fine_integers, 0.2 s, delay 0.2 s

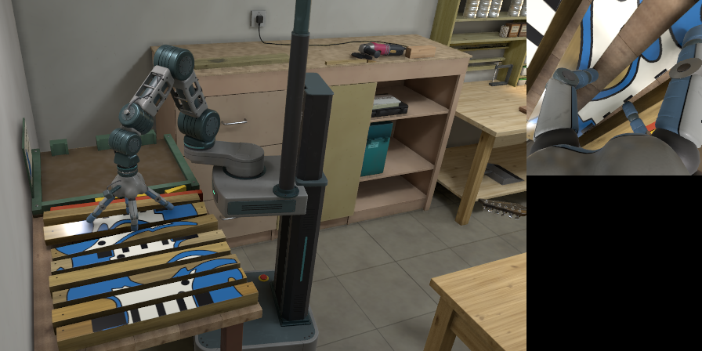R 444 211 879, 0 1 -100, 22 -98 -1, 65, tips 0 -49 161, 124 0 139, 0 35 157, -124 0 138. Base. Camera 287 1529 1770, -17 -86 -49, -99 16 6
44443,21149,87859,-31153,-3457,-15,6534,0,-4905,16091,12350,0,13856,0,3529,15746,-12373,0,13840,0,0,0

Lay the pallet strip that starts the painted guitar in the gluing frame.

45917,16639,89168,-31222,-3060,-42,5285,0,-4037,15931,12382,0,13826,0,2988,15665,-12404,0,13811,-1,0,13
